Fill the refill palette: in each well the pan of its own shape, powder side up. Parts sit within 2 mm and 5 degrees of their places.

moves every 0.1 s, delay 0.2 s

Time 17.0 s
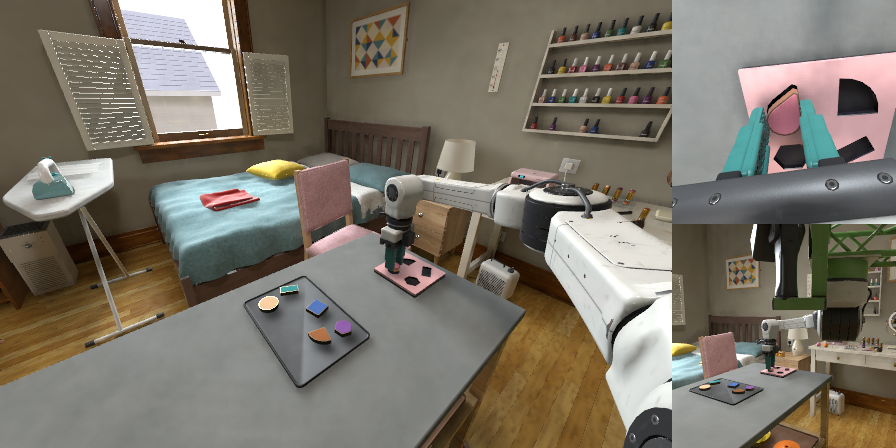C526 R543614410500600500574500568032e587543340

R500504500
R500504500
R500504500
R500504500
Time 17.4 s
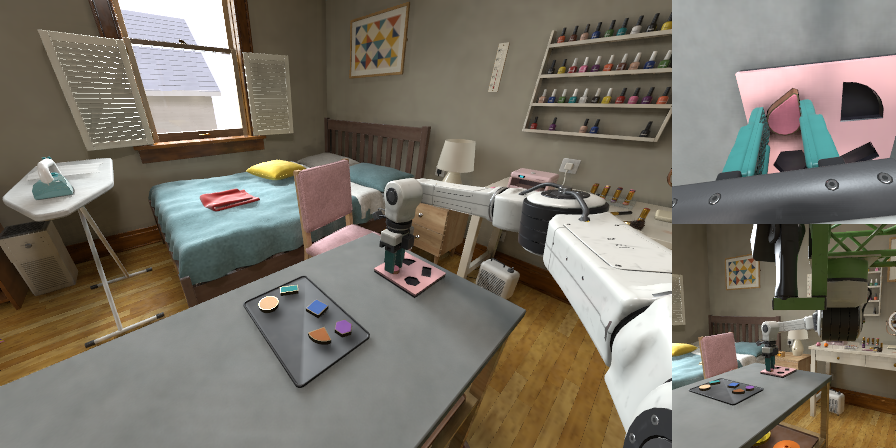C526 R543615410500600500574500568032e587544340

hold
hold
R500501500500500500511
hold
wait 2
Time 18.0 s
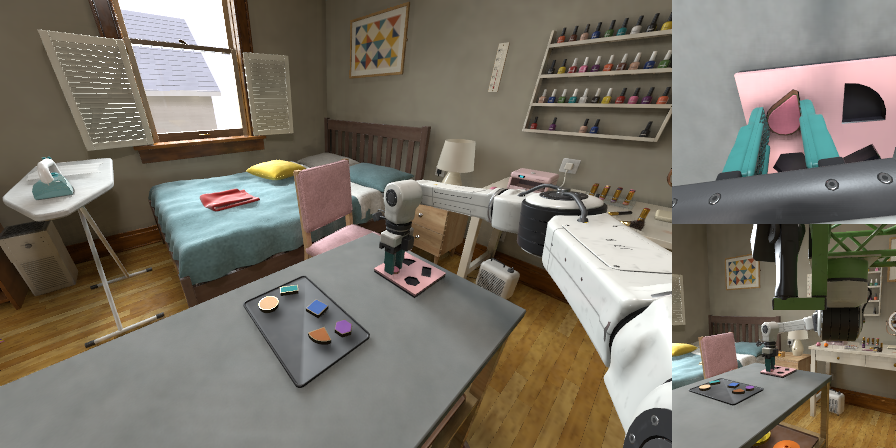C526 R543616410500600500574500568032e586545340

hold
hold
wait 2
R500493500
R499486499500499500500
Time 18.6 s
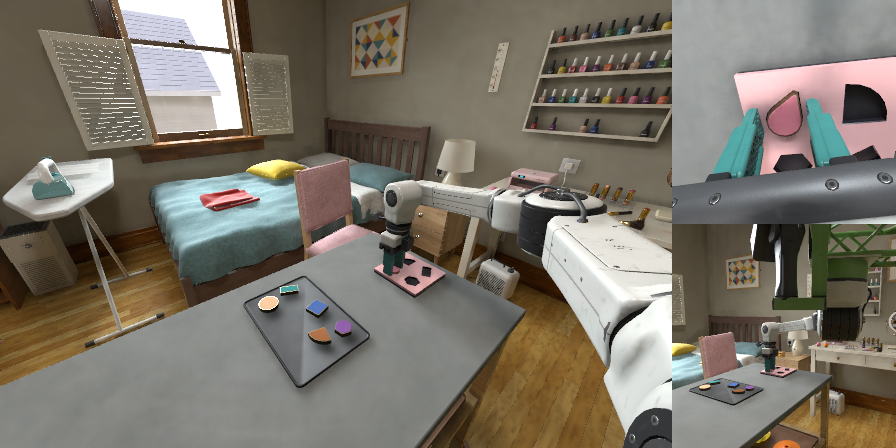C526 R543616410500600500574500568043e587545340

R496481495500496500500
R491481488500493500511
R484484478500487500500
R479488470500481500500
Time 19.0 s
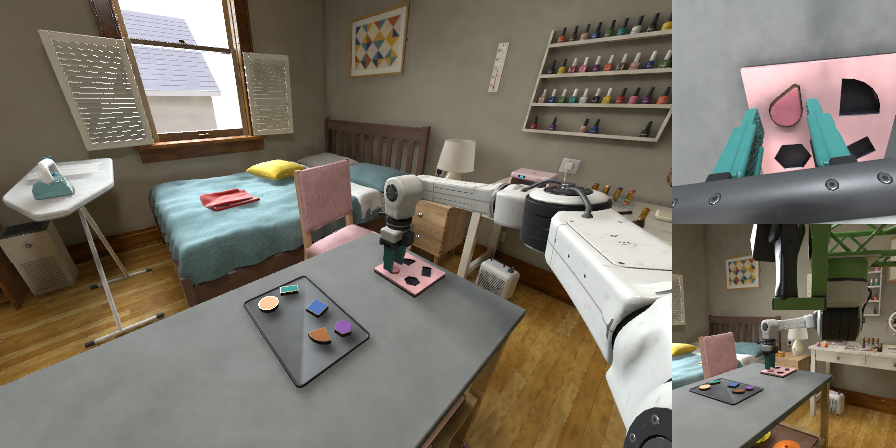C526 R542611408500600500571500571043e588541340

R475492464500478500500e510496496
R473494462500476500500e507499497
R472497462500476500500
R472498462499476500500
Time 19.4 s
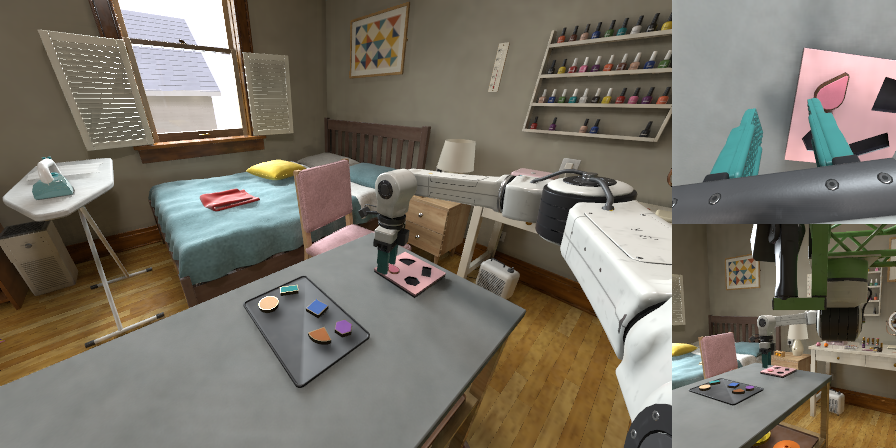C526 R532606395500600501548499588054e592538338

R472500461499476500500
R472501461499476500500
R472503461500476500500
R473504462500476500500
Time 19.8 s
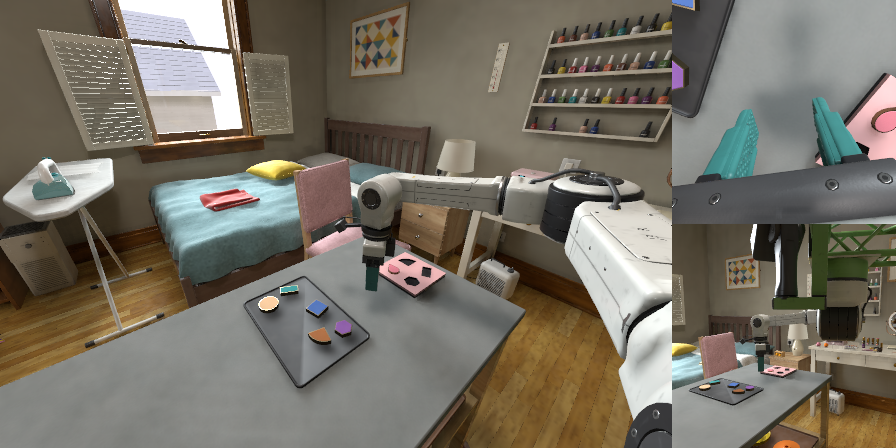C526 R520606378500600501514499599054e592538338

R474505463499477500500
R476505466499479500500
R482505475499485500500
R488503484500490500500
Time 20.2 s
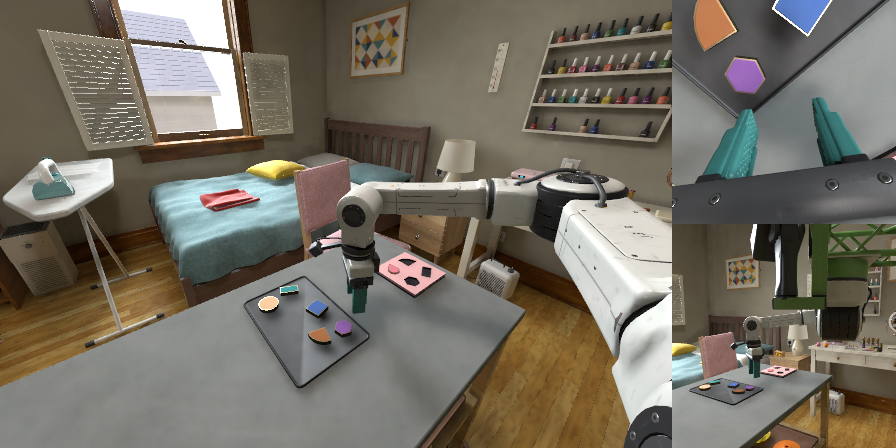C526 R509608362500600501479500598054e587538340

R495501492500495500500
hold
hold
hold
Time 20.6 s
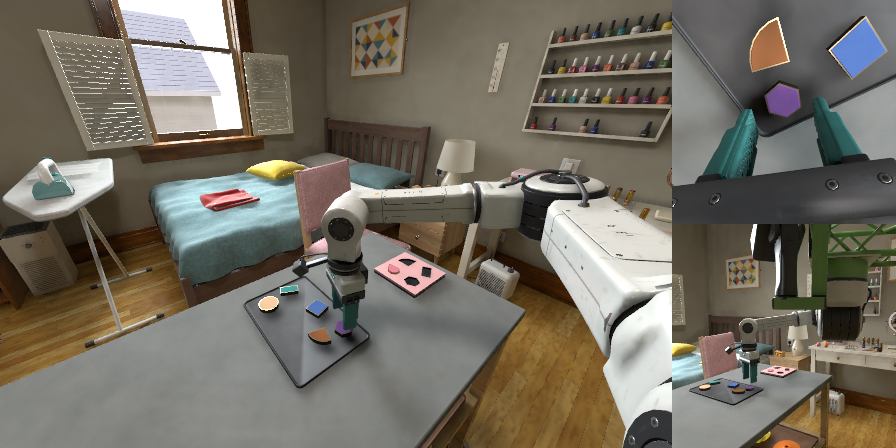C526 R505609356500600501466500594054e585538341

R499506500
R499513500
R500517500500499501500
R500516500
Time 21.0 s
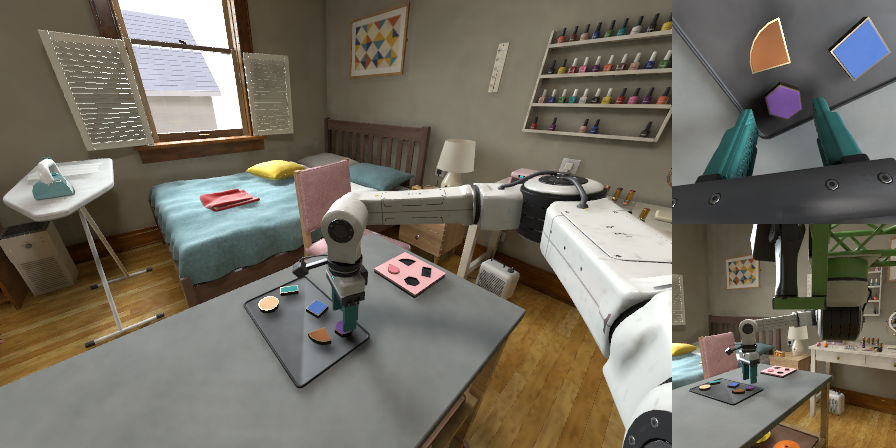C526 R504612356500600500467500594054e584540342

R501513500500500500500
R500508500
R500504500
hold
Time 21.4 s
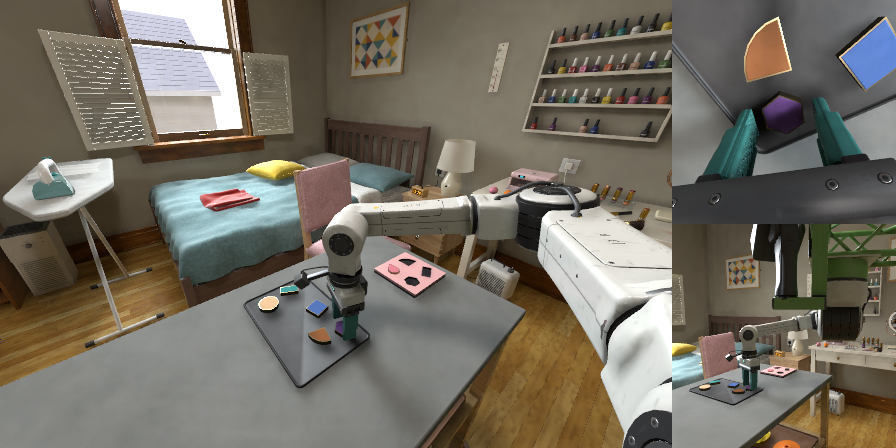C526 R504617356500600500466500594054e584543341

hold
R500500500500500500478
hold
hold
hold
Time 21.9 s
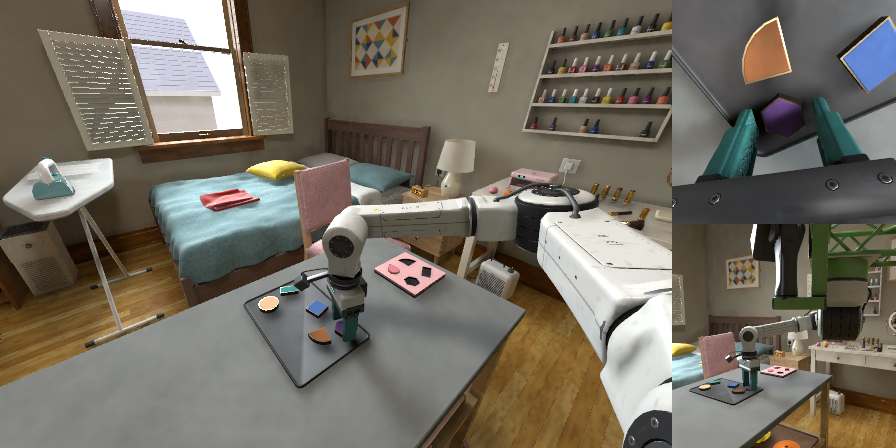C526 R504618356500600500466500594052e584543341

hold
hold
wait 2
R500493500
R501486501
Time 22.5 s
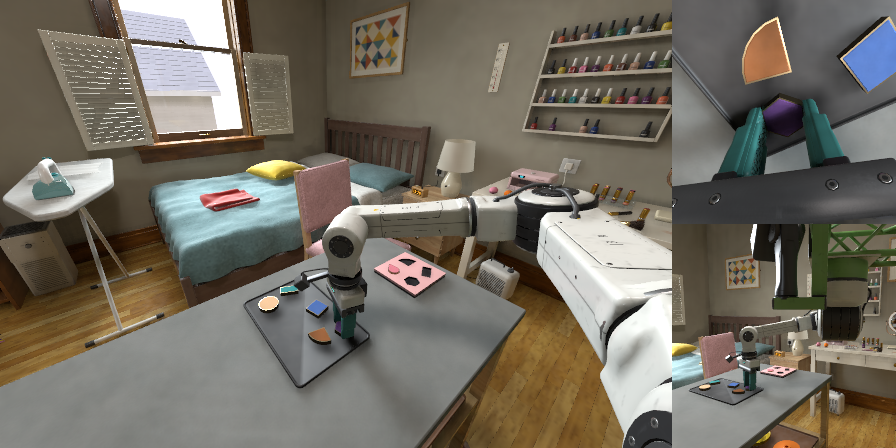C526 R504618356500600500466500594036e584543341

R506481505500502500500
R513481510500505500500
R524483519500510500500e518493492
R533485527499514500500e523497490
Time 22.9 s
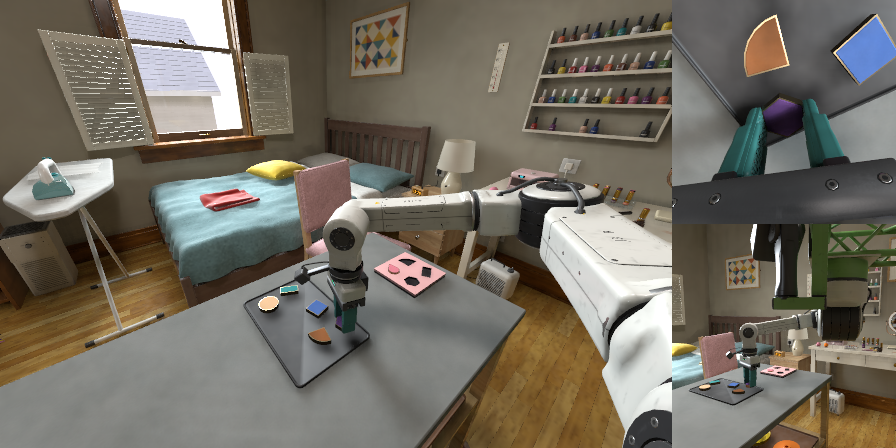C526 R506612358500600500468499595036e587539340

R539489533500517500500e525497487
R542493534500518500500
R542497534500518500500
R542499535500517499500
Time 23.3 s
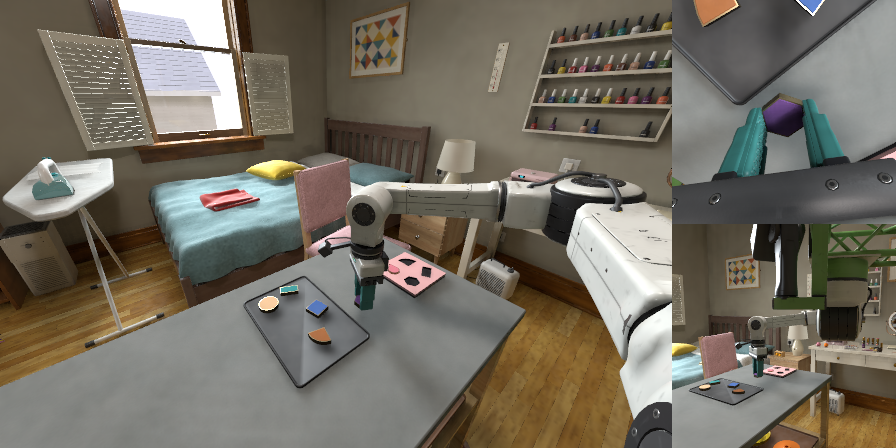C526 R521606370500600500489500599036e597538335

R542501535501517499500
R542502534501517500500
R541504533500517500500
R537505530500516500500
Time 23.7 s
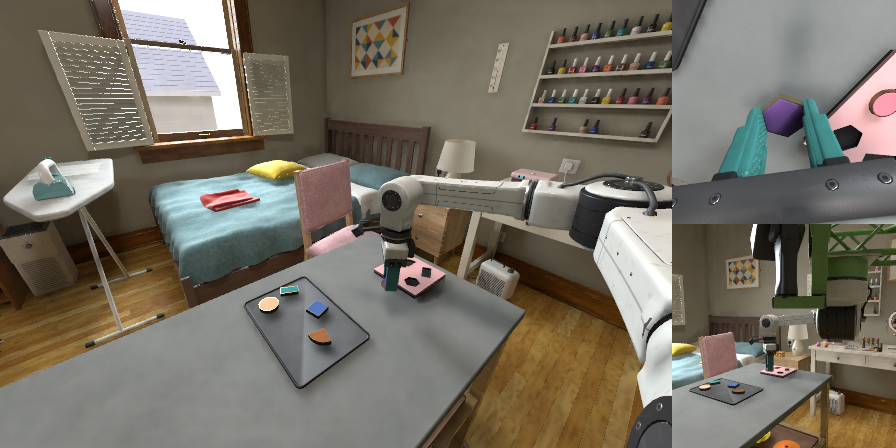C526 R539607385500600500515500599036e602538331

R527504522501512500500
R518502514501507499500
R509501507500503499500
R502500502500501500500
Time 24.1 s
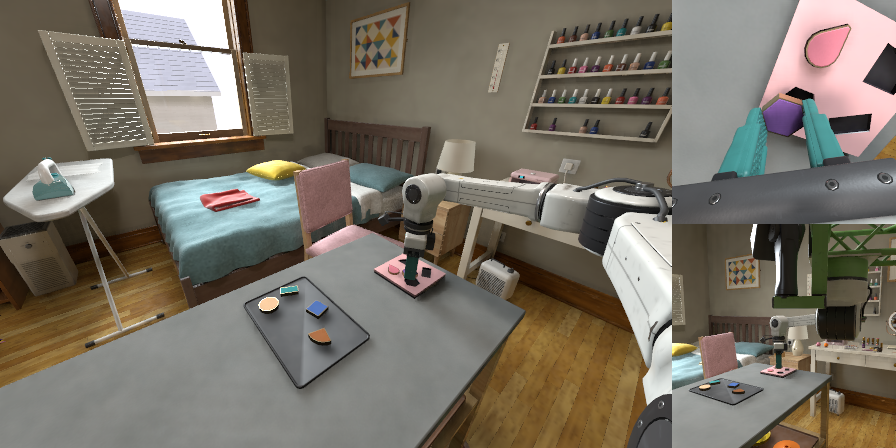C526 R553608396500600500535500594036e603540331

R499500500
hold
R500501500
R500506499
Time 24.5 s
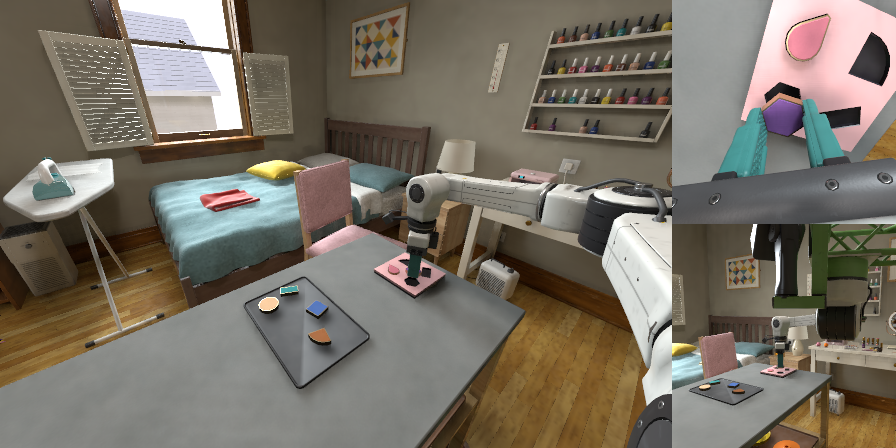C526 R554609397500600500537500593036e603540331

R500511499500501500500
R500513500
R500511500
R500508500
